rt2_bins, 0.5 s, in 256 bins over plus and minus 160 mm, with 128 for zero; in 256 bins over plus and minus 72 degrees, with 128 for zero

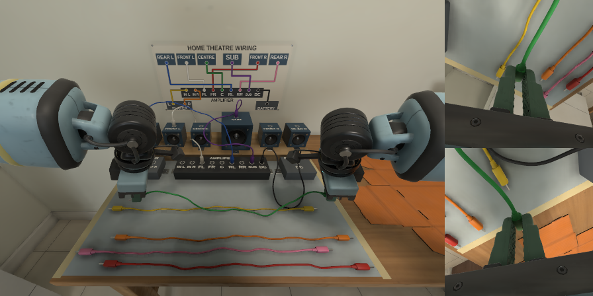R 493 -279 85, 12 -33 -94, 96 -21 19, 11. L 483 214 95, 5 30 -95, -97 -23 -12, 11. Base. Head 0 37. Camera 230 0 429, 80 0 -60, 0 -100 0

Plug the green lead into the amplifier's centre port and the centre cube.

0 140 190 153 155 113 106 255 173 109 174 101 115 144 255 128 128 128 128 128
